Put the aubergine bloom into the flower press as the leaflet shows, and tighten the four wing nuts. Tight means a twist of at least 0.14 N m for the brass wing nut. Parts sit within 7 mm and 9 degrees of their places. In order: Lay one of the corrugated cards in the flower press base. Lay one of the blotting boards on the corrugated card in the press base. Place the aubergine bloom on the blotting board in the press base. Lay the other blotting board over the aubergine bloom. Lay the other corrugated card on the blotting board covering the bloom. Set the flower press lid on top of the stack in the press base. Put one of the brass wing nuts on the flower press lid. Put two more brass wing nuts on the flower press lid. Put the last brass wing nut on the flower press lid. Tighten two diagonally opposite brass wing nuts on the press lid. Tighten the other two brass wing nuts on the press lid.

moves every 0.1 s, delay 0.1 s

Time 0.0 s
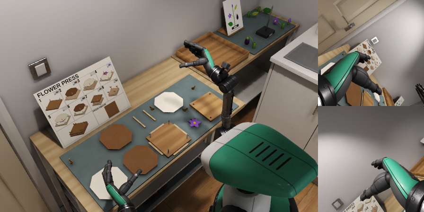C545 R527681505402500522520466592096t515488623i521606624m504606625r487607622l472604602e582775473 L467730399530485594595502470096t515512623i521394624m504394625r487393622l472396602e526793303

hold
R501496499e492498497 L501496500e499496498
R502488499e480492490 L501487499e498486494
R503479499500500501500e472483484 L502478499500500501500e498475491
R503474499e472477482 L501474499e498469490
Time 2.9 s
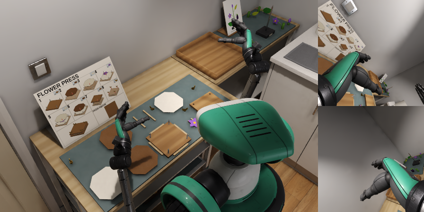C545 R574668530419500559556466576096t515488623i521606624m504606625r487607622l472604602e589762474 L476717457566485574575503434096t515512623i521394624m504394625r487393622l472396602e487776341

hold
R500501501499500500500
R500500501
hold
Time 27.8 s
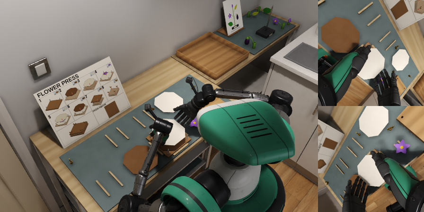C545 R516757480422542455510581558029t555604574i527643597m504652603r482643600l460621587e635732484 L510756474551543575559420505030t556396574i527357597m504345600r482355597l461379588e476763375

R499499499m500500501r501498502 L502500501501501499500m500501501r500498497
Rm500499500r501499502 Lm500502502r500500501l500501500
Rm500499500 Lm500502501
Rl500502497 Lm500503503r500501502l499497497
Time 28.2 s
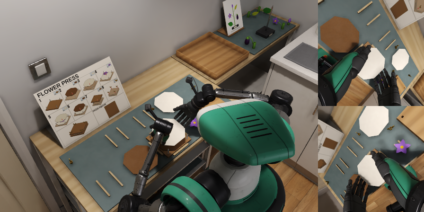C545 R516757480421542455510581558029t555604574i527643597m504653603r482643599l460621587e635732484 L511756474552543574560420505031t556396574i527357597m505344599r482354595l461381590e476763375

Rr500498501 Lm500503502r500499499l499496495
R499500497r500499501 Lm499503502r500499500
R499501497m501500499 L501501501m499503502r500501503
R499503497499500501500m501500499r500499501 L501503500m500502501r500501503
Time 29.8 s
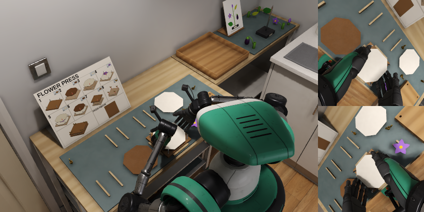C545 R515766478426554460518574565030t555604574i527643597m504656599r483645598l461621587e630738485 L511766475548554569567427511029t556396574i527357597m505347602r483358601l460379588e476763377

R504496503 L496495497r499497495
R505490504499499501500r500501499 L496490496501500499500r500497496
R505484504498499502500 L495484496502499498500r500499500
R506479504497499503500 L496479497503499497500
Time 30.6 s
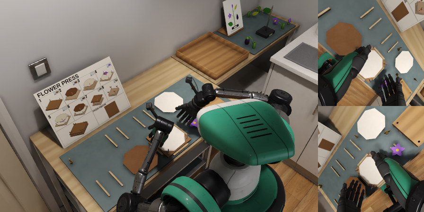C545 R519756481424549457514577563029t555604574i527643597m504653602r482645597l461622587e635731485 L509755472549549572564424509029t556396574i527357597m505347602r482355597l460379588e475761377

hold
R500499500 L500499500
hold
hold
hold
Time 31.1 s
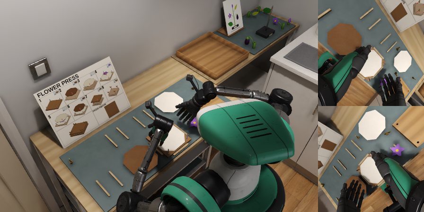C545 R519754481424549457514577563029t555604574i527643597m504653602r482645597l461622587e634731485 L509754472549549572564423509029t556396574i527357597m505347602r482355597l460379588e475761378

R499500498502498499500 L496498495e495499494
R498500496505494497500 L491497489501499499500e493500488
R495499492511489495500 L483494480502499498500e490502477
R494500490515485492500 L477492472503500496500l500501500e489505468
R494502488519480490500 L469489464504500496500e487505458
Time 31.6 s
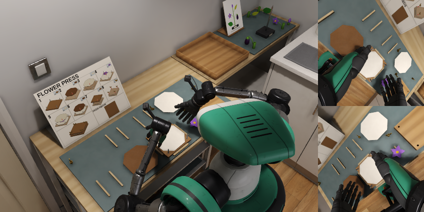C545 R518755479432557454510569571029t555604574i527643597m504653602r482645597l461622587e629733487 L504752467550547573562422508029t556396574i527357597m505347602r482355597l460379588e471761370

R496504488522477488500 L465489459504500495500l500497497e488504451
R497504490524475488500 L463488457504500495500
R499504492524475488500 L464487457505501495500
R502505495524476488500 L464488456505500495500l500500499
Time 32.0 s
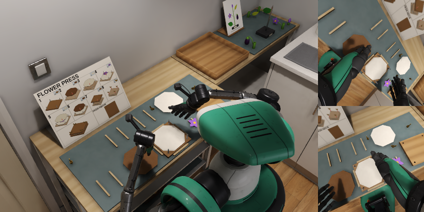C545 R517757475458580458493544590029t555604574i527643597m504653602r482645597l461622587e618735490 L490747451553539576557418503029t556396574i527357597m505347602r482355597l461378587e468763349

R504505498524476488500 L464488456504500495500
R505505502523476488500 L463488457504500495500
R506505505523475488500 L464488458504500495500l499497496
R508506505521474490500 L467490462504500496500
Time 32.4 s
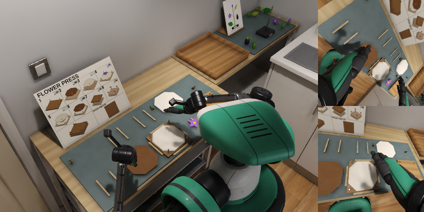C545 R520760475484596477466517593029t555604574i527643597m504653602r482645597l461622587e614733491 L476742433555530578551414497029t556396574i527357597m505347602r482355597l461381589e470762329

R510507504519472492500e515489500 L472492467503500497500l499497496e514505479
R511510503514469495500 L479494476503500497500e511505489
R511513501509467497500 L487496485
R511517499504464499500 L494498494
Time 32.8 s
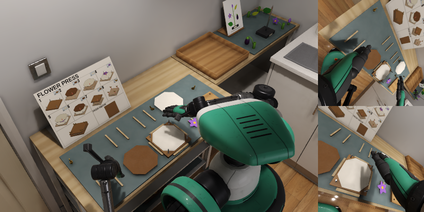C545 R524763478499600498432501574029t555604574i527643597m504653602r482645597l461622587e623729490 L466738421556524579547412493029t556396574i527357597m505347602r482355597l461380588e474763322

R509518499501463500500 L498499498
R506517501500466501500
R503515502500471501500
R501511502499478500500
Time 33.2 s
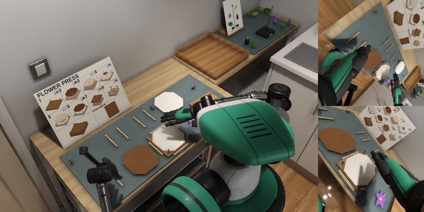C545 R527770478500600500406500533029t555604574i527643597m504653602r482645597l461622587e635725486 L465738419556524579547412493029t556396574i527357597m505347602r482355597l461380588e474763322

R499507502499486500500
R499503501
R500501500500498501500
hold
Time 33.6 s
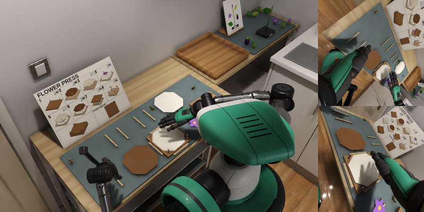C545 R527773478500600499401500516029t555604574i527643597m504653602r482645597l461622587e636724486 L465738420556524579547412493029t556396574i527357597m505347602r482355597l461380588e474763322

R500500500500500500500
hold
hold
R500499500 B500496500
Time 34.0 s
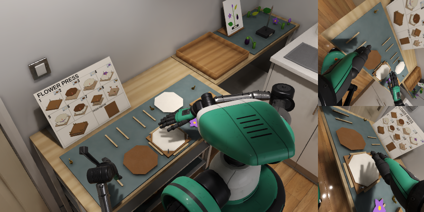C545 R527773478500600500401500516029t555604574i527643597m504653602r482645597l461622587e636724486 L465738420556524579547412493029t556396574i527357597m505347602r482355597l461379588e474763322

B502485500
B503470500
B505457500
B505449500
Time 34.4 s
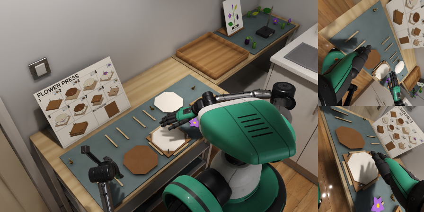C545 R531773483500600500401500516029t555604574i527643597m504653602r482645597l461622587e642724493 L469738424556523579546412493029t556396574i527357597m505347602r482355597l461379588e481763330

B505450500
B504458500
B503472500
hold
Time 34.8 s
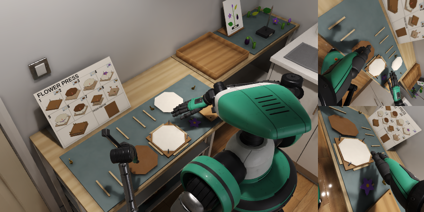C545 R546773499499600499401500516029t555604574i527643597m504653602r482645597l461622587e654724507 L483738441556524579547412493029t556396574i527357597m505347602r482355597l461379588e493763343

hold
hold
hold
hold
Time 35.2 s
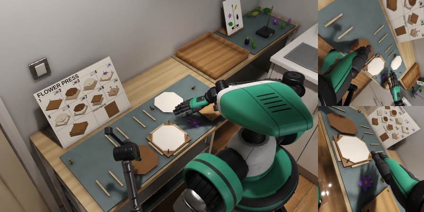C545 R545773499500600500401500516029t555604574i527643597m504653602r482645597l461622587e654724507 L482738440556523579547412493029t556396574i527357597m505347602r482355597l461379588e493763343

hold
hold
hold
hold
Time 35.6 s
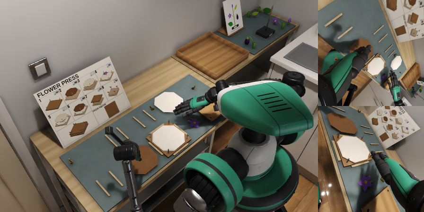C545 R546773500500600499401500516029t555604574i527643597m504653602r482645597l461622587e654724507 L483738441556524579547412493029t556396574i527357597m505347602r482355597l461379588e493763343

Ll500501500
hold
Rt504497501i499498502m500498502 Ll499498497
Rt520478513i496490511m499477517r500488510l500498501 Ll499496495
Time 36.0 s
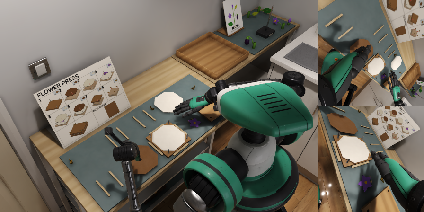C545 R546773499500600500401500516029t556604574i527643597m504653602r482645597l461622587e654724507 L483738441556524579547412493029t556396574i527357597m505347602r482355597l461382591e493763343

Rt521449532i492477520m500424520r502450523l502476515
Rt496423544i491468522m502400484r506409502l512436510
Rt451411537i493476514m503424454r507414463l517424478
Rt445438519i496485507m503470456r505452452l512449457
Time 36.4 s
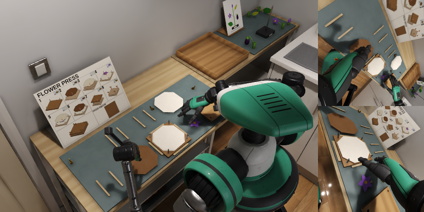C545 R546773499500600500401500516031t569540615i517615620m504557607r487567613l470571604e654724507 L483738441556524579547412493029t556396574i527357597m505347602r482355597l460380589e493763343

Rt459466502i499494502l508485464
Rt482484497i500497501m500499494r501498491l504500485
Rt492494498i500499500r500500493l501500496
R500500500t497507500i500497501
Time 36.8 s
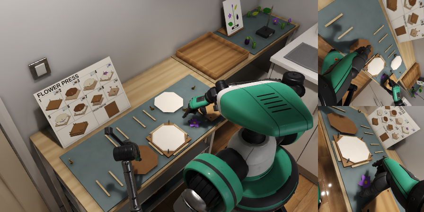C545 R546773499500600500401500516068t518490624i515603625m506544574r490540571l479539560e654724507 L483738441556524579547412493029t556396574i527357597m505347602r482355597l460380588e493763343

R500501500t499514501i500492501
R500502500t499513497i500490500
R501504500t500509494
R501505500t500504494i500496497
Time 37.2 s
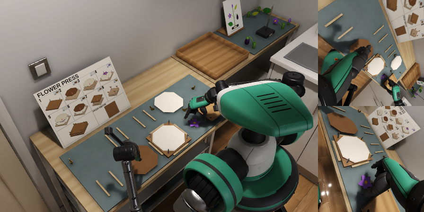C545 R546774499500600500401500516048t515505623i515591627m506543574r490540566l479539560e654725507 L483738441556524579547412493029t556396574i527357597m505347602r482355597l460380588e493763343

R501506499t500502498i500497495
R501506499500499500500t500508498i500492500m500500499r500500499l500501499
R501507500t499500499i499499498m500500501r501500500
R501507501t500502499i500498500m500500501r500500499
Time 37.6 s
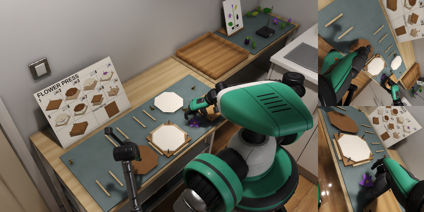C545 R546776499500600500401500515038t516512618i515585624m506543574r490540566l478539559e655725506 L483738441556524579547412493029t556396574i527357597m505347602r482355597l460379588e493763343

R501507500t500507499i501492499m500500498r500500498l501500498
R501507499t501514498i502485498m500500497r500500497l501500497
R501507499t501510499i501489499m500500497r500500497
R501508500t500504500i500497500m500500497r500500497l500500498
